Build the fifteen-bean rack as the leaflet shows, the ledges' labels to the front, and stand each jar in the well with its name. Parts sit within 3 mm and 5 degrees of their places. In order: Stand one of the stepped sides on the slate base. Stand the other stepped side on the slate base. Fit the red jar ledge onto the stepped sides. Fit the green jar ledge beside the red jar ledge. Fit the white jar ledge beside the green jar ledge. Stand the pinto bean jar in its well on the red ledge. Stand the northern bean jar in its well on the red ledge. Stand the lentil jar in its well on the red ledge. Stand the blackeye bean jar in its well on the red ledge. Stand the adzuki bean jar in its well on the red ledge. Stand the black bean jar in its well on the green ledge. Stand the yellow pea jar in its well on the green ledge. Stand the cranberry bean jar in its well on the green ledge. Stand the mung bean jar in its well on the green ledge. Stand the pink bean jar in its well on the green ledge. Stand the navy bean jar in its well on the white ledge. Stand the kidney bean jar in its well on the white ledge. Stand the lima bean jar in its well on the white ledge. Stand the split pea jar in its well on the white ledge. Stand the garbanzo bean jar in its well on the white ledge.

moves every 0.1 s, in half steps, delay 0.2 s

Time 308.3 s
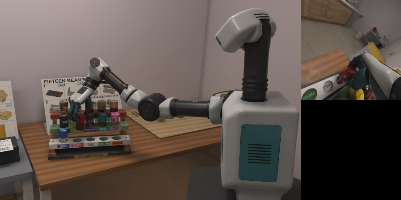C516 R426607545492600498443494418030t515523624i524568625m506569625r490543556l478542551e504583525

hold
Rt500517496
hold
hold
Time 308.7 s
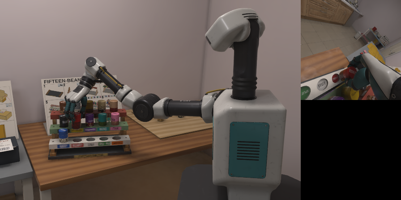C516 R425605545492600499443494418030t515523624i524568625m506569625r490543556l478542551e502585526

hold
hold
hold
hold
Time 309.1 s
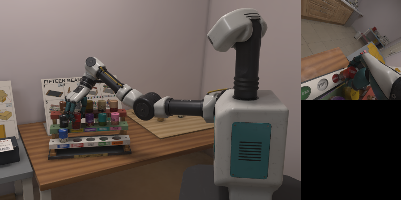C516 R424606545492600499443494418030t514523624i524568625m506569625r490543556l478542551e502583526

hold
hold
R502516497
R501536496
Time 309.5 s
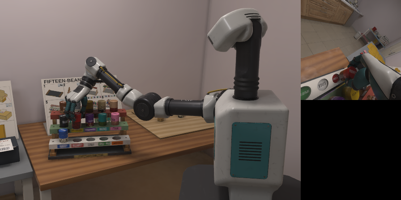C516 R425606545492600499443494418030t514523624i524568625m506569625r490543556l478542551e502584526

R503550495t502517496
R502546497
R502536497
R502524497
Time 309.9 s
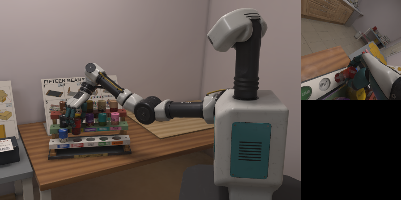C516 R424615545492600499443494418030t514523624i524568625m506569625r490543556l478542551e503589526

R503510495
hold
hold
hold
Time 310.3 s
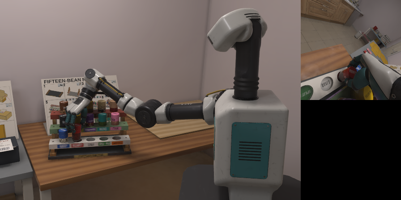C516 R424619545492600499443494418030t514523624i524568625m506569625r490543556l478542551e504591526

R504498498
R504500498498500499500
R504504498
R501504498t503517496
R502506497
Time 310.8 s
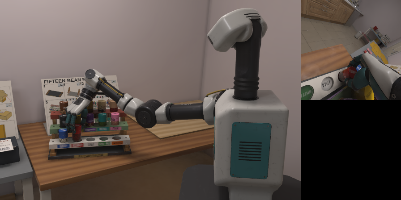C516 R425620545493600498443494418030t514523624i524568625m506569625r490543556l478542551e504591526

R502504497
R503506495
R502508497
R501506496
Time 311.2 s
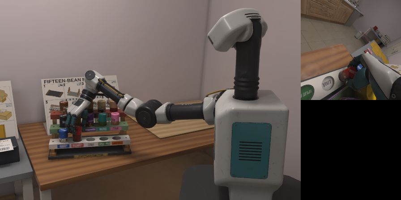C516 R425622545493600498443494418030t515523624i524568625m506568625r490543556l478542551e504592526

R502504497
R503504495
R502504497
R502504497
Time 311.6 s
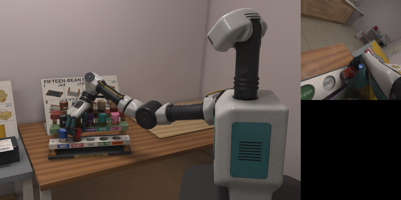C516 R425624545493600498443494418030t515523624i524568625m506568625r490543556l478542551e504593526

hold
hold
Rt501509498i499495499m500496499
Rt501500500i500499500m500499500
Rt500498500i500502500m500502500
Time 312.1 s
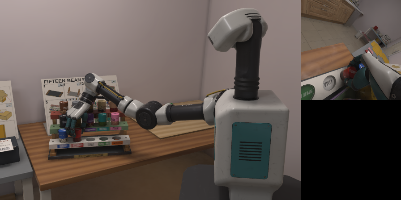C516 R424624545492600498443494418031t515523624i524568625m506569625r490543556l478542551e504593526

Rt500496500i500504500m500504500
Rt500496500i500504500m500505500
Ri500503500
Rt500499500i500502500m500503500r500498503l500498504
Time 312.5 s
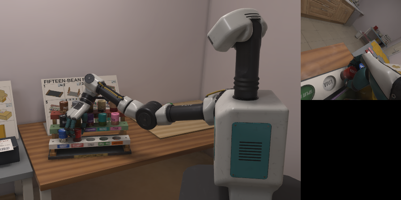C516 R424625545493600498443494418038t515519624i524572625m506572625r490543556l478542551e504593526

hold
R504486498i500501500r500498503
R502466497r500500502l501500501
R502438497r500500502l501500502
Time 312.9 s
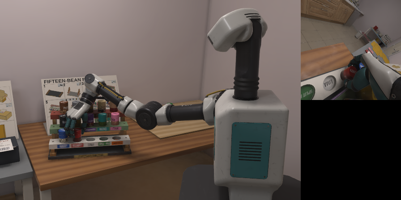C516 R425624545493600498443494418042t515518624i524574625m506575625r490541559l478540555e505593526

R502410497i500501500r500501503l501499502
R500394507505500503500t500493500i500508500m501507500r500501503l501499503
R494390523512500511500r500500502l500500502
R491406539517500518500r500500502l500500502
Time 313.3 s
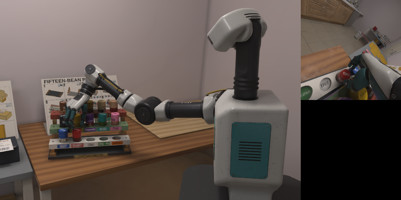C516 R424608546492600499443494418045t515517624i524577625m506577625r490542562l479539557e502584526

R487428552522500524500
R486444560526500527500r500500502
R485450562528500530500r500499501l501500501
R485456555526500527500r500499501
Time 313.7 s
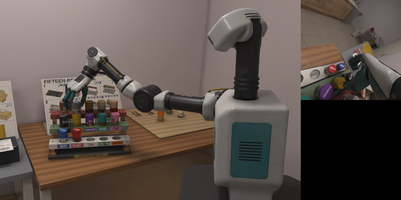C516 R420593557476596513444497417056t515511624i524582625m507582625r490542564l478539559e502574528

R489468541520500521500r500499501
R493476524513500513500
hold
R503494499
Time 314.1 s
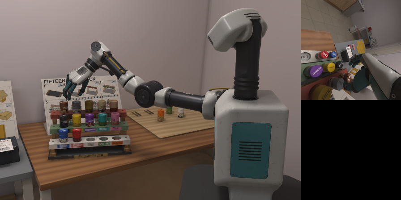C516 R417586567462589526444500417056t515511624i524582625m507582625r490540566l479539560e503572530

hold
hold
hold
B499497497
B497491490
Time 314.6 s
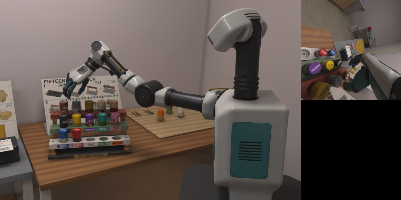C516 R417586567462589526444501417056t515511624i524582625m507582625r490540566l479539560e503572530

B494485484
B492479477
B490473471
B488468466
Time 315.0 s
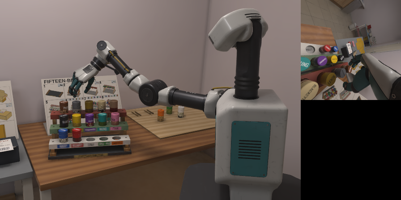C516 R426586580463589528440501420056t515511624i524582625m507582625r490540566l479539560e511572539

B486465462
B484462458
B482458454
B482456452
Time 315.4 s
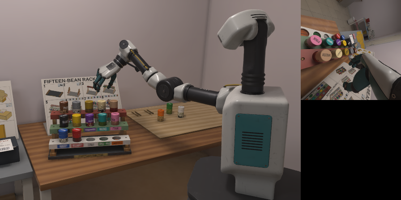C516 R452586609467589532431501427056t515511624i524582625m507582625r490540566l479539560e531572559

B482455451
B482456452
B482457452
B483459455
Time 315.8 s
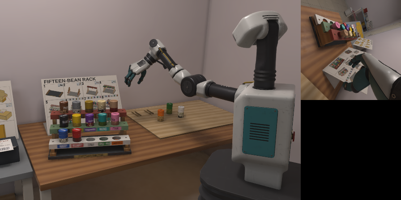C516 R491586643472589537421500438056t515511624i524582625m507582625r490540566l479539560e561572581

B485462458
B486464461
B487468465
B490474471
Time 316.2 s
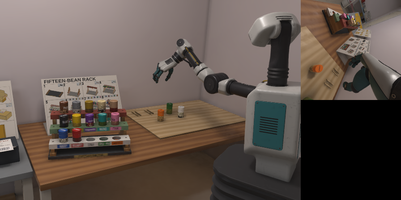C516 R528586666477589540414501449056t515511624i524582625m507582625r490540566l479539560e590572596

B492480477
B494485484
B497491491
hold
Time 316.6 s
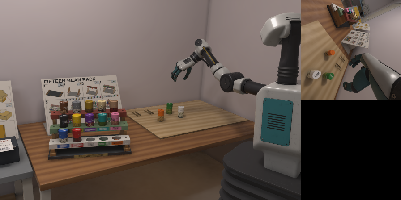C516 R550586677480589542411500455056t515511624i524582625m507582625r490540566l479539560e607572603

hold
hold
hold
hold
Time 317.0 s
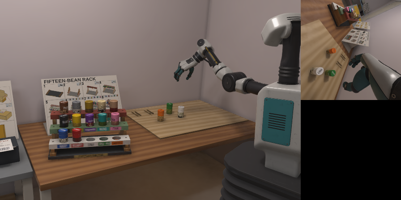C516 R551586678480589542410501456056t515511624i524582625m507582625r490540566l479539560e608571603

hold
hold
hold
R500520494
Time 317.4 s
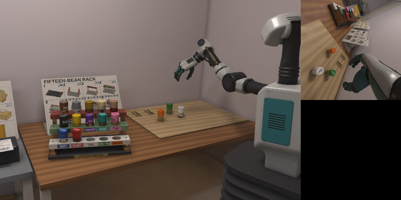C516 R552586678480589542410500456056t515511624i524582625m507582625r490540566l479539560e608572604

R505550492
R507584492
R505600492
R503612492
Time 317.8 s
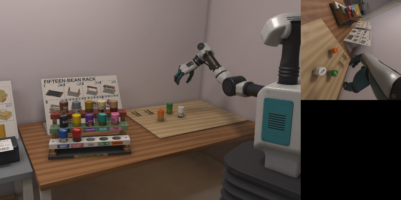C516 R552595678480589542410501456056t515511624i524582625m507582625r490540566l479539560e610581604

R505610490502500502500
R505590490
R505564492
R502532494
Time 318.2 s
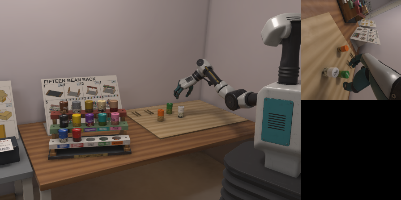C516 R553618677480588542410500456056t515511624i524582625m507582625r490540566l479539560e615597601

R500510496
hold
hold
hold
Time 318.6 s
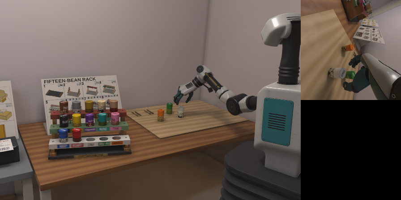C516 R553623677479588542410500456056t515511624i524582625m507582625r490540566l479539560e616600601

hold
R500510496
R500528496
R500542496
R500542498t500505500i500495500m500495500
R500534498
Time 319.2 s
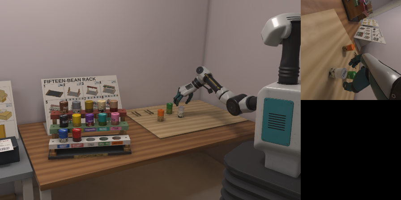C516 R553627677479588542410500456056t515511624i524582625m507582625r490540566l479539560e617601600

R500520498t500505500i500495500m500495500
R502508496t500504500i500495500m500495500
Rt500504500i500495500m500495500
Rt500504500i500495500m500495500
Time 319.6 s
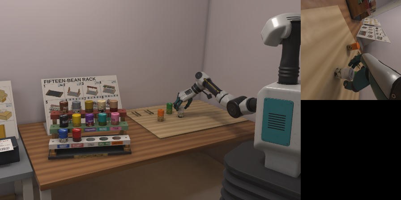C516 R553633677479588542410500456046t515516624i524577625m507577625r490540566l479539560e617603599

Rt500504500i500495500m500495500
Rt500504500i500495500m500495500
Rt500504500i500495500m500495500
Rt500501500i499500500m500499500
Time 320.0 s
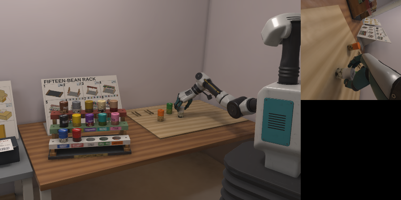C516 R553634677479588542410500456036t515520624i524571625m507571626r490540566l479539560e617603599

Rt500507499i499498500m500497499r500500499l500500499
Rt501514497i499495498m499494497r500500497l500500497
Rt501518496i499492498m499492497l501500497
Rr500500497
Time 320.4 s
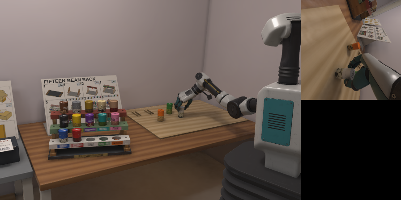C516 R553634677479588542410500456033t515521624i523569625m506570626r490540565l479539559e617603599

R500484496t501518496i499491498m500491497r500500497l501501497
R498464496t501517496
R494434496r500500497l500500498
R488406493500502500500r500501497l500500498
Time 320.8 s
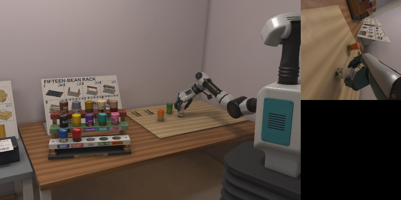C516 R553631677479588542410500456032t515522624i523569625m506569625r490540561l479540555e617603599

R480388493500504500500
R472382492498506500500
R468382492498506500500r500501498l500501498
R466382492500506500500
